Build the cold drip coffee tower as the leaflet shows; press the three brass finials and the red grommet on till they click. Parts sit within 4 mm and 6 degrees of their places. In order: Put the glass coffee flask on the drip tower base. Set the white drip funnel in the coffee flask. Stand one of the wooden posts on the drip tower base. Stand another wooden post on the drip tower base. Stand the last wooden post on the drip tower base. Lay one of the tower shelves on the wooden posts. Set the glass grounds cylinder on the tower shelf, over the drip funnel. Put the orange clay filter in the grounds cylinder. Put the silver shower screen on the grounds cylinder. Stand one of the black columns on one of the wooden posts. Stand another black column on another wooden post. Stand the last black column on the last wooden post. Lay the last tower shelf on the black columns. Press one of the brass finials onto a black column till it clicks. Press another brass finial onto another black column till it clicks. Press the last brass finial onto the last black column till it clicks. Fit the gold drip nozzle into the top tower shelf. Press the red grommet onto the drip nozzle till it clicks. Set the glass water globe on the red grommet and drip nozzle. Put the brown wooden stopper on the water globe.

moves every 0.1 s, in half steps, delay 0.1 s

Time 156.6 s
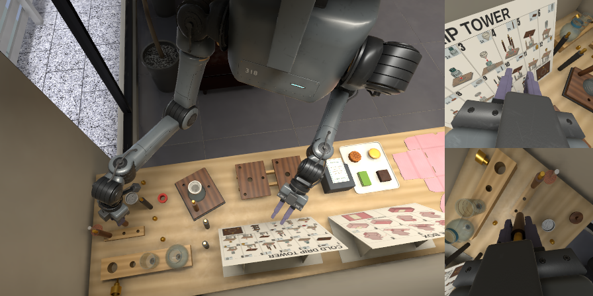C564 R408735292482595476419500559024e465695381 L550736291454559434420505560027e613685407

R591476551492500506500
R592480549492500506500
R593480552492500504500
R592480554495500503500
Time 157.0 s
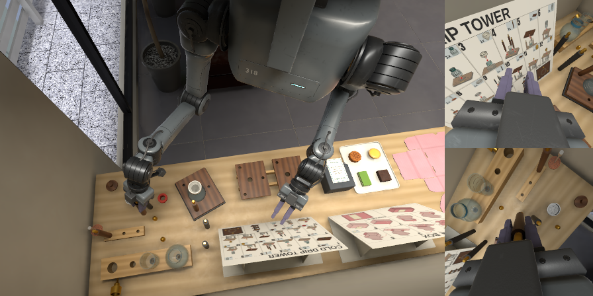C564 R427729303477592469419500559024e475700400 L550736291454559434420505560027e613685407

R593482552500500500500
R594482554506500495500
R594482554508500494500e507494546
R596484555509498492500e504492541
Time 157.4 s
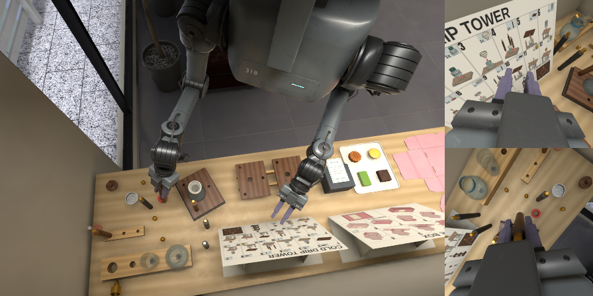C564 R447724314477592469420500560024e473699417 L550736291454559434420505560027e613685407

R596490557511500493500e496492539
R596502557511500491500e491490535
R588528552511500491500e483488535
R580554546509500492500e475486532
